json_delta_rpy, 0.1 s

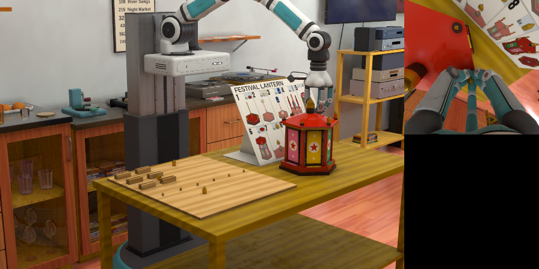R 690 142 197, 1 0 -100, 26 97 1, 6, tips 0 -12 146, 9 -2 146, 6 8 145, -6 10 145, -13 -4 146. Base. Camera 1928 -1528 605, -73 65 -24, 67 75 0

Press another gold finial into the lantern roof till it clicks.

{"arm": {"position": {"x": 0.1, "y": 0.2, "z": 0.4}, "grip": 0.07}}
